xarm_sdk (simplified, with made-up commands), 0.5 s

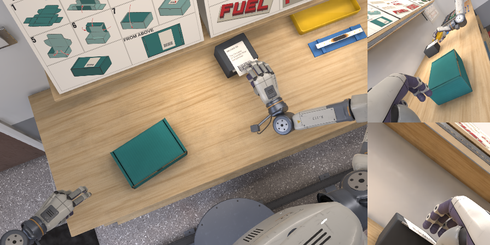R 551 -305 78, 84 -8 -53, 53 -5 85, 30, tips 15 25 124, 21 69 125, 4 70 125, -13 70 122, -27 72 109. L 469 402 152, 9 -33 -94, -25 91 -34, 70, tips 15 -4 125, 23 -90 125, 6 -89 125, -10 -40 66, -22 -39 59. Base. Camera 253 139 1332, 21 -12 -97, -54 -84 -1
right.set_servo_cartesian([550.9, -305.4, 78.0, 122.0, 0.2, 84.8])
right.set_gripper_position(263)
right.move_thumb(14.7, 24.6, 124.2)
right.move_index(21.1, 69.1, 125.4)
right.move_middle(4.0, 69.6, 124.9)
right.move_ring(-12.7, 69.9, 122.0)
right.move_little(-27.4, 72.0, 109.1)
left.set_servo_cartesian([468.9, 402.2, 152.3, -159.9, 0.2, -164.6])
left.set_gripper_position(619)
left.move_thumb(14.8, -4.4, 124.8)
left.move_index(23.5, -89.5, 125.5)
left.move_middle(6.0, -89.0, 125.3)
left.move_ring(-9.7, -40.3, 65.7)
left.move_little(-21.8, -39.4, 59.2)
base.move(0.0, 0.0, 0.0)

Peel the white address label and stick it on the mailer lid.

right.set_servo_cartesian([560.9, -306.2, 77.6, 122.0, 0.2, 85.0])
right.set_gripper_position(264)
right.move_thumb(14.7, 24.3, 124.2)
right.move_index(21.0, 69.5, 125.0)
right.move_middle(4.0, 70.1, 124.1)
right.move_little(-27.3, 72.2, 109.1)
left.set_servo_cartesian([468.7, 402.1, 152.4, -159.9, 0.2, -164.6])
left.set_gripper_position(621)
left.move_thumb(14.8, -4.3, 124.8)
left.move_index(23.4, -89.2, 125.5)
left.move_middle(6.0, -88.4, 125.4)
left.move_ring(-9.8, -40.3, 65.3)
left.move_little(-21.6, -39.4, 59.3)
base.move(0.0, 0.1, 0.0)
